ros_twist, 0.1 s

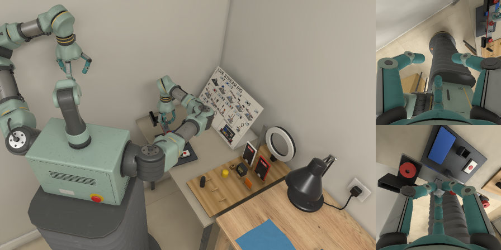R 555 -160 180, -6 -2 -100, -85 -53 7, 16, tips 0 -14 146, 15 9 147, -14 9 146. L 364 171 571, -1 0 -100, 69 -72 -1, 59, tips 0 38 139, 32 -19 139, -32 -19 139. Base. Camera -520 -392 1340, 68 7 -73, 17 -98 6

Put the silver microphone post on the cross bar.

right_twist: {linear: {x: 0.001, y: 0.001, z: -0.005}, angular: {x: 0.00, y: 0.00, z: 0.00}}
right_gripper: {position: 0.001}
right_thumb: {thumb_x: 0.000, thumb_y: -0.015, thumb_z: 0.010}
right_index: {index_x: 0.045, index_y: 0.020, index_z: 0.025}
right_middle: {middle_x: -0.044, middle_y: 0.007, middle_z: 0.020}
left_twist: {linear: {x: 0.000, y: 0.000, z: 0.000}, angular: {x: 0.00, y: 0.00, z: 0.00}}
left_gripper: {position: 0.059}
left_thumb: {thumb_x: 0.000, thumb_y: 0.000, thumb_z: 0.000}
left_index: {index_x: 0.000, index_y: 0.000, index_z: 0.000}
left_middle: {middle_x: 0.000, middle_y: 0.000, middle_z: 0.000}
cmd_vel: {linear: {x: 0.000, y: 0.000}, angular: {z: 0.00}}
